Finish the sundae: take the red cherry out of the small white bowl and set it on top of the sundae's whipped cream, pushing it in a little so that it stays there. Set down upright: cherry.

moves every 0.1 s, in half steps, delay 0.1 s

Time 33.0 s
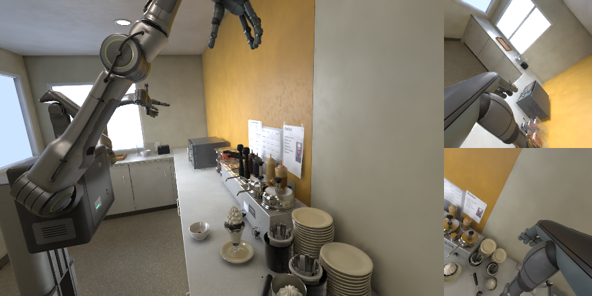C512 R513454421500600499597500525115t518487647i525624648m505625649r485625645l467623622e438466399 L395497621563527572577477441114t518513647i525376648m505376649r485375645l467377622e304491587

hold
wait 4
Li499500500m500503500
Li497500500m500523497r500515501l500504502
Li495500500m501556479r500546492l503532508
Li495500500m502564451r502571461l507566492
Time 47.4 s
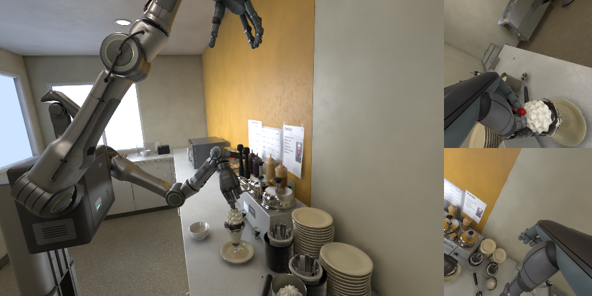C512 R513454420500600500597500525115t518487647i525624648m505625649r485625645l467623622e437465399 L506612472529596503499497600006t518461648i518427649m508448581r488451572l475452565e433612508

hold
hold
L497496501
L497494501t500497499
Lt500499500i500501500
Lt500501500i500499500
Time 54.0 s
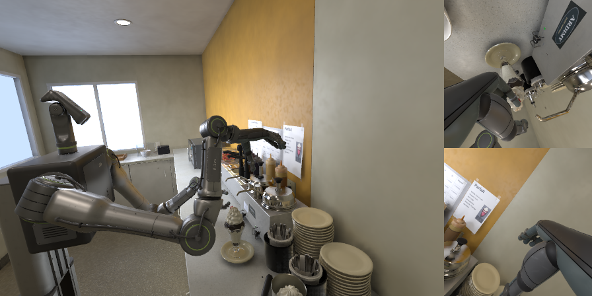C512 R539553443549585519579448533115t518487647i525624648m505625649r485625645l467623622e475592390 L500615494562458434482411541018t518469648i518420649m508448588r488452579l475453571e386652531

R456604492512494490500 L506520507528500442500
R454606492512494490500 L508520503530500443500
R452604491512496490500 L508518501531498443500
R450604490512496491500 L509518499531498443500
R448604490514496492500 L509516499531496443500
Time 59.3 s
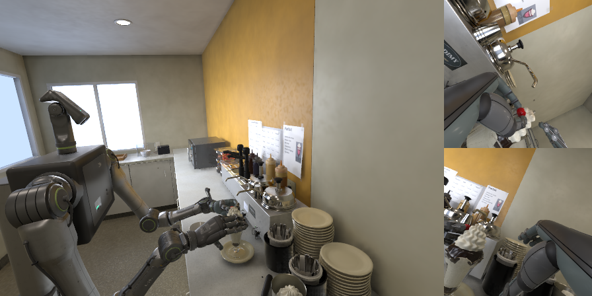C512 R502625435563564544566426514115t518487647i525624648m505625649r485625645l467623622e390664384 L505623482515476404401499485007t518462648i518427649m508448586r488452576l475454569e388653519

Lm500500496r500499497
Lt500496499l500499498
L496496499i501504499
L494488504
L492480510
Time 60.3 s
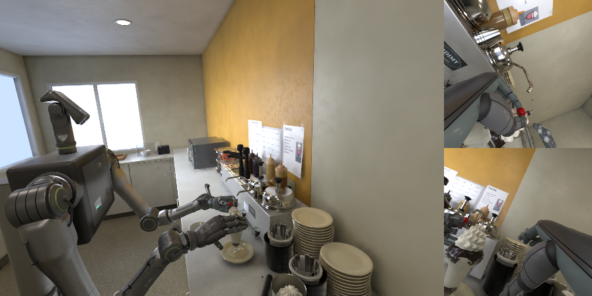C512 R501625435563564544566426514115t518487647i525624648m505625649r485625645l467623622e390664384 L503618486514472405401492488006t518461648i519427649m508448581r488452573l475452566e387653522

L489486502467514543500
L487486501466516547500
L487486501465518549500
L485486499465518549500
L486486497465516549500
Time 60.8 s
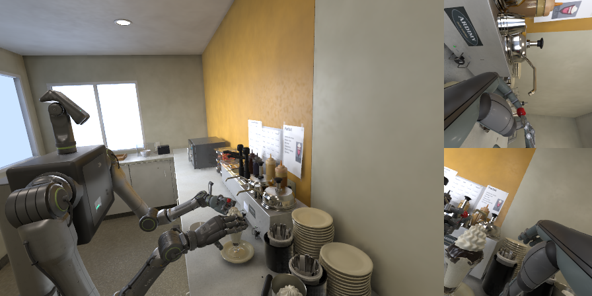C512 R501625435563564544566426514115t518487647i525624648m505625649r485625645l467623622e390664384 L501614487517453413409458505006t518461648i519427649m508448581r488452573l475452566e386654523

L484486496464516551500
L485484494466516551500
L486484493466516551500
L486482493466514551500
L486484491467514554500
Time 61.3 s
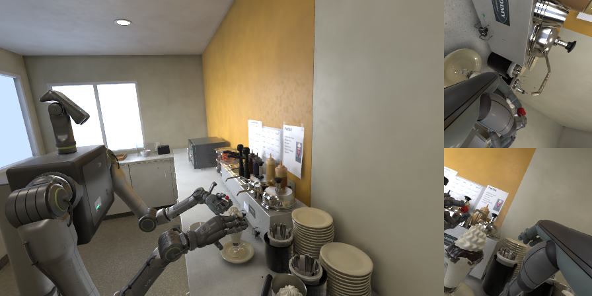C512 R501625435563564544566426514115t518487647i525624648m505625649r485625645l467623622e390664384 L499611486528440425434431530006t518461648i519427649m508448581r488452573l475452566e385654523

L486484491467514554500
L489486490468514552500
L490486488468512552500
L491486484469512555500
L492488482471512555500
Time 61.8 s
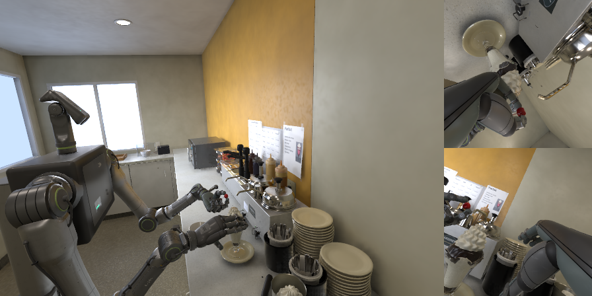C512 R502625435563564544566426514115t518487647i525624648m505625649r485625645l467623622e390664384 L498608484547438437468422553006t518461648i519427649m508448581r488452573l475452566e385654522

L494490481471512555500
L496492482471510555500
L497492480471510555500
L499492478473508556500
L499492478472508558500
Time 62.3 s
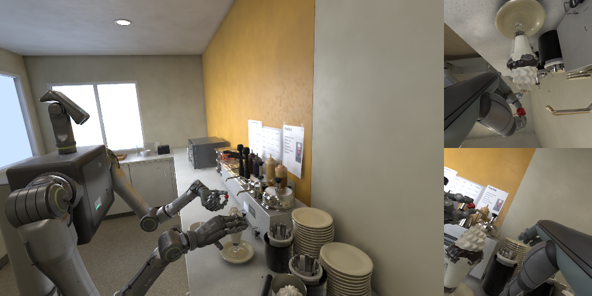C512 R502625435563564544566426514115t518487647i525624648m505625649r485625645l467623622e390664384 L498607481567450445506430571006t518461648i519427649m508448581r488452573l475452566e388653521

L502494477474506559500
L503496480474506559500
L503496480475504557500t501497499i500504499r500499499
L504496482476502555500
L506498483478502554500
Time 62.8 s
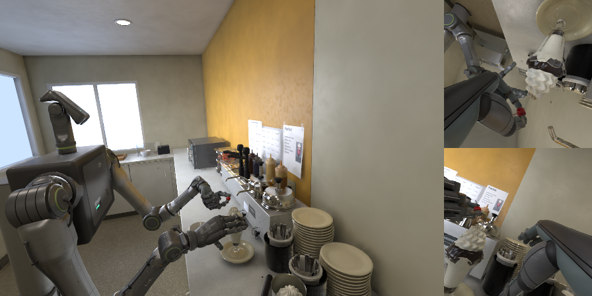C512 R502625435563564544566426514115t518487647i525624648m505625649r485625645l467623622e390664384 L500607476582473450535455582006t518461648i519427649m508448581r489451572l475452566e393650519

L507496486479502550500
L507496488481500546500
L508496490482500542500
L508496490486498539500
L507498494487498536500
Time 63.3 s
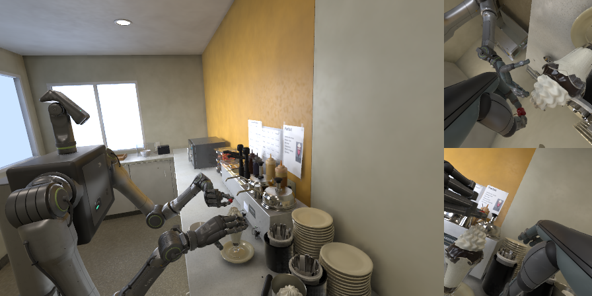C512 R502625435563564544566426514115t518487647i525624648m505625649r485625645l467623622e390664384 L502608473588497452546483587007t518461648i518427649m508448581r489451572l475452566e399647518

L506498496488498532500
L508498496490498528500
L507496498491498524500
L504498500492498521500
L503498499494498517500
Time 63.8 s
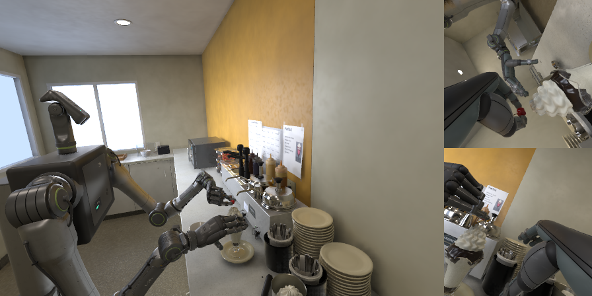C512 R502625435563564544566426514115t518487647i525624648m505625649r485625645l467623622e390664384 L505609472587513453547501588007t518461648i518427649m508448581r489451572l475452566e403644519

hold
L500498500
hold
L497498501500500500500
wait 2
L498502499
L500506500
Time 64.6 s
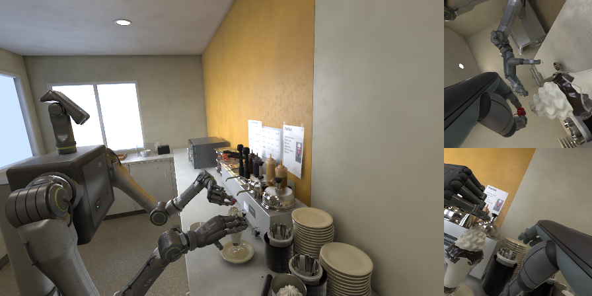C512 R502625435563564544566426514115t518487647i525624648m505625649r485625645l467623622e390664384 L505609472587518454546506589007t518461648i518427649m508448581r489451572l475452566e404643519

L500510500
L500510500
L498510499
L498508499
hold
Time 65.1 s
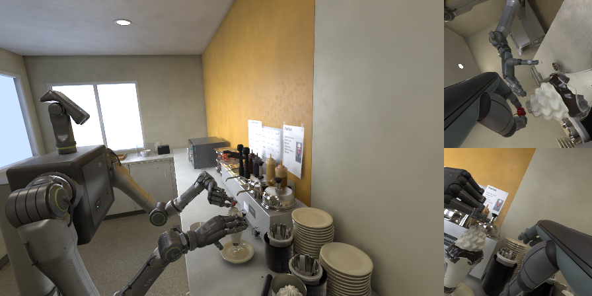C512 R502625435563564544566426514115t518487647i525624648m505625649r485625645l467623622e390664384 L506611472587518454546506589007t518461648i518427649m508448581r489451572l475452566e403644519

L497500501
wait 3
L497500501
L498504499
L498506499
L498506499
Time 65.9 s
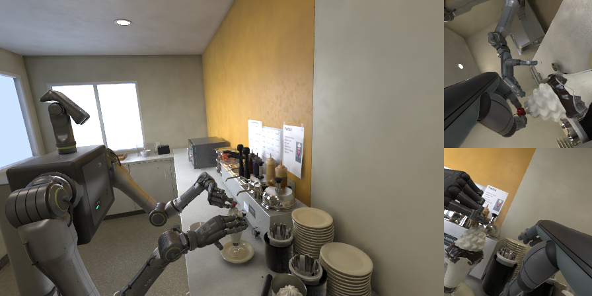C512 R502625435563564544566426514115t518487647i525624648m505625649r485625645l467623622e390664384 L506612472587518454546506589007t518461648i518427649m508448581r489451572l475452566e403644519

L496504500
L496502500
hold
hold
L498502499
hold
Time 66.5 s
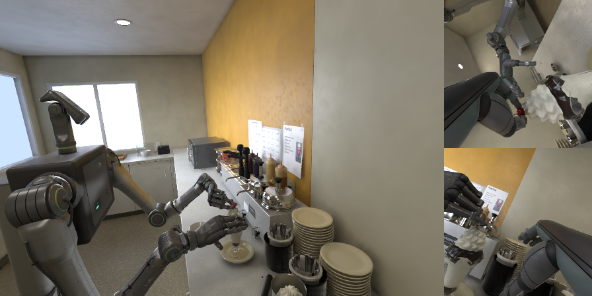C512 R502625435563564544566426514115t518487647i525624648m505625649r485625645l467623622e390664384 L505614472587518454546506589007t518461648i518427649m508448581r489451572l475452566e402645518

L497504501
L497502501
hold
hold
hold
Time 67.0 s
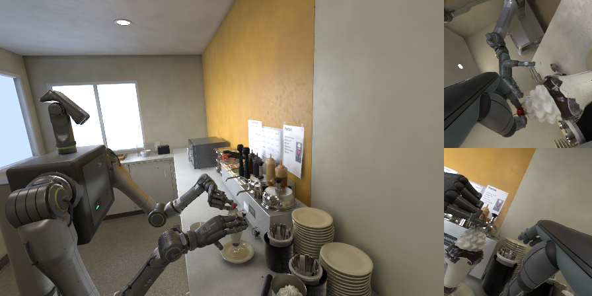C512 R502625435563564544566426514115t518487647i525624648m505625649r485625645l467623622e390664384 L506615472587518454546506589007t518461648i518427649m508448581r489451572l475452566e402645518

hold
L497494501
hold
L496492500
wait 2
L498498499
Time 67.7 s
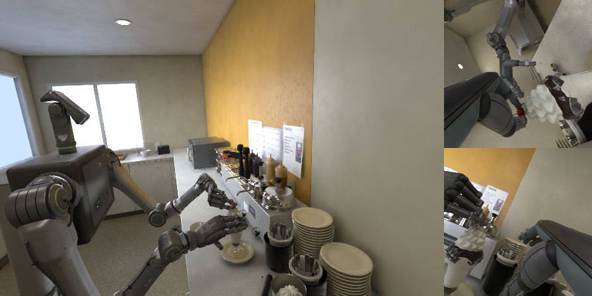C512 R502625435563564544566426514115t518487647i525624648m505625649r485625645l467623622e390664384 L505614472587518454546506589007t518461648i518427649m508448581r489451572l475452566e402645518

hold
hold
L497496501
L497494501
hold
hold
